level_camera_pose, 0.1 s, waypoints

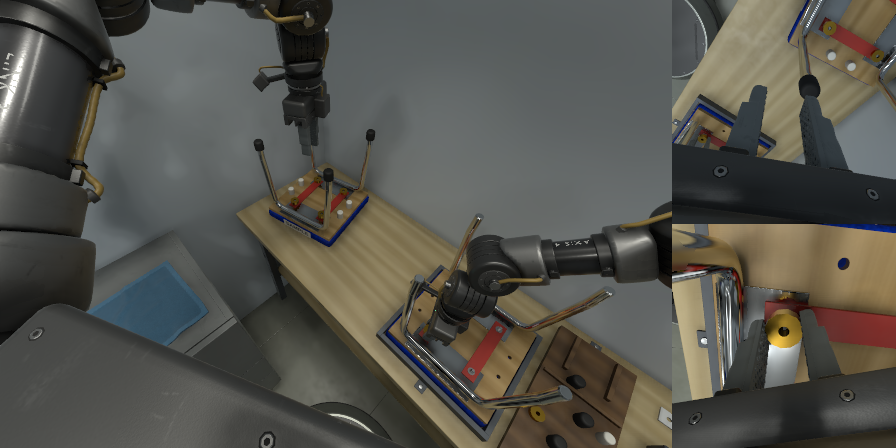R 233 675 229, -9 100 1, 47 3 88, 27. L -58 343 525, 1 100 0, 34 0 94, 29. Base. Camera 753, 0 76 65, 100 0 0
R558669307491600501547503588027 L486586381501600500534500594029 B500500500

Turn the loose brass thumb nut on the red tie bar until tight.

R558669307491600501585507552021 L485586381500600501534499594029
